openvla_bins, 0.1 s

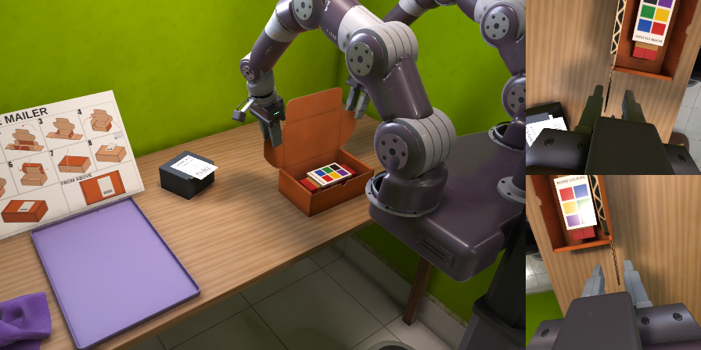R 275 -189 1355, -23 88 42, -56 -47 68, 30. L 26 -99 1212, 18 71 68, 56 49 -67, 30. Base. Camera 790, 2 -83 -56

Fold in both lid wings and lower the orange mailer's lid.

128 129 129 127 128 128 76 128 129 129 128 128 128 74 128 128 128
